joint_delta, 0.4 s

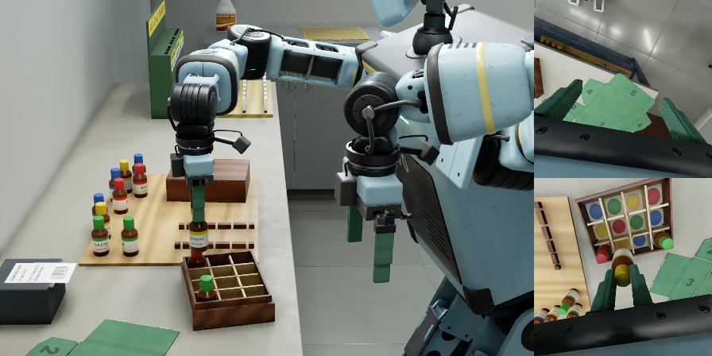R joints 121 11 -100 82 102 -84 67, 506 -11 179, 0 0 -100, -4 100 0, 20. L joints 30 126 -3 127 124 -76 29, 313 399 283, 0 0 -100, 0 100 0, 110. Torso joints 463. Base. Camera 617 1297 761, -17 -92 -37, -98 18 0

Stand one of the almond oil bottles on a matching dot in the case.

R485500492508482513508480
